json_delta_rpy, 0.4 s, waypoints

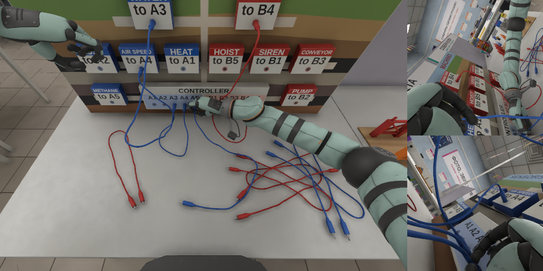R 611 36 71, 38 59 -71, 11 74 67, 0, tips 16 31 90, 17 44 91, 6 37 53. L 478 205 325, 35 -23 -91, -18 94 -30, 7, tips 14 -25 90, 15 -53 92, 5 -36 62. Base. Head 0 41. Camera 181 1 506, 60 0 -80, 0 -100 0

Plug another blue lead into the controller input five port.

{"right": {"position": {"x": -2.1, "y": -1.3, "z": -1.2}, "rotation": {"roll": -0.1, "pitch": 0.0, "yaw": -0.3}, "thumb": {"thumb_x": 0.3, "thumb_y": 11.9, "thumb_z": -5.8}, "index": {"index_x": 1.0, "index_y": -10.7, "index_z": -6.9}, "middle": {"middle_x": 0.0, "middle_y": 0.1, "middle_z": -0.1}}, "left": {"position": {"x": 2.9, "y": 0.0, "z": -1.4}, "rotation": {"roll": -0.1, "pitch": 0.1, "yaw": -0.1}, "thumb": {"thumb_x": 0.0, "thumb_y": -0.2, "thumb_z": 0.1}, "index": {"index_x": 0.1, "index_y": -0.1, "index_z": 0.2}, "middle": {"middle_x": -0.1, "middle_y": -0.3, "middle_z": -0.7}}, "base": {"forward": 0.1, "left": -0.1, "turn_left": 0.0}, "head": {"pan": 0.2, "tilt": 0.0}}
